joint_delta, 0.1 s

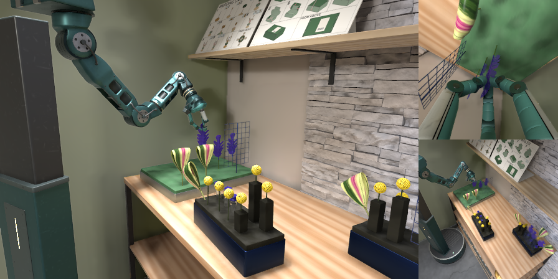R joints 15 34 96 -48 -110 -98, 550 -216 265, 30 -17 -94, 42 91 -3, 1, tips 0 -11 153, 7 4 152, -7 4 153. Torso joints 826. Base. Camera -569 -897 489, 85 49 -21, 50 -86 1

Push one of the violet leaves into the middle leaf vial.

R505531524499477488499t500511494i493493495m509491494 B500500500
